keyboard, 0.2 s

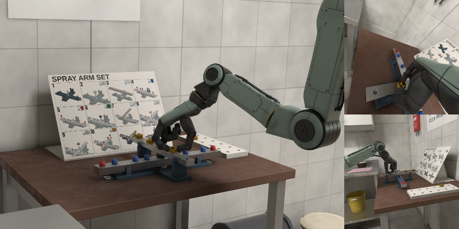R 16 412 1522, 0 100 0, -99 0 16, 9, tips 22 36 128, 24 74 131, 8 54 75, -14 51 67. Base. Camera 487, 1 19 98, 100 -3 0

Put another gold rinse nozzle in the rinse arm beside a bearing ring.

> r1 q3 x2 thumb -2 -15 6 index -4 15 7
